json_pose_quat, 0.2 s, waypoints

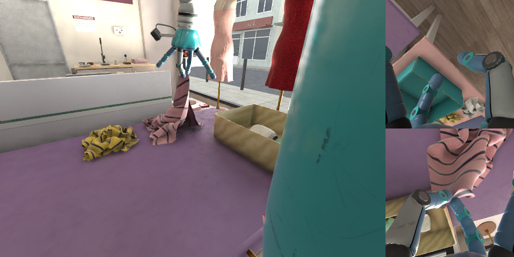R 443 -536 1047, 15 -6 -99, 13 -99 8, 0, tips 0 -5 122, 96 0 108, 0 9 122, -96 0 108. L 267 266 1102, 1 1 -100, -94 33 -1, 30, tips 0 22 123, 95 0 110, 0 -21 123, -93 0 111. Base. Head -58 25. Camera 125 -78 1116, 48 -77 -42, -85 -53 0
{"right": {"position": [0.443, -0.536, 1.047], "rotation": [0.035, 0.995, 0.066, 0.071], "gripper": 0.000, "thumb": [0.000, -0.005, 0.122], "index": [0.096, 0.000, 0.108], "middle": [0.000, 0.009, 0.122], "ring": [-0.096, 0.000, 0.108]}, "left": {"position": [0.267, 0.266, 1.102], "rotation": [0.008, -0.579, 0.815, 0.001], "gripper": 0.030, "thumb": [0.000, 0.022, 0.123], "index": [0.095, 0.000, 0.110], "middle": [0.000, -0.021, 0.123], "ring": [-0.093, 0.000, 0.111]}, "base": [0.000, 0.000, 0.000], "head": [-1.012, 0.436]}

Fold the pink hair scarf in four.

{"right": {"position": [0.436, -0.519, 1.074], "rotation": [0.049, 0.988, 0.119, 0.081], "thumb": [0.000, 0.002, 0.117], "index": [0.097, 0.000, 0.109], "middle": [0.000, -0.002, 0.117], "ring": [-0.097, 0.000, 0.108]}, "left": {"rotation": [0.008, -0.579, 0.815, 0.000], "index": [0.097, 0.000, 0.108], "ring": [-0.096, 0.000, 0.108]}, "head": [-1.010, 0.437]}
